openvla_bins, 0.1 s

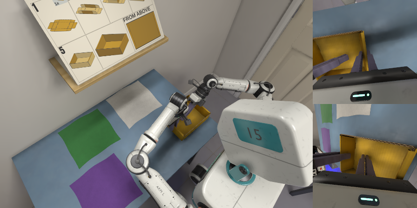R 151 80 1084, -51 77 39, 56 -6 83, 4. L 91 125 1026, -1 53 85, -75 55 -36, 17. Base. Camera 969, 2 -54 -84

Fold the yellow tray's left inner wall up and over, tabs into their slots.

128 128 128 128 128 128 16 128 128 127 128 128 128 19 128 128 128
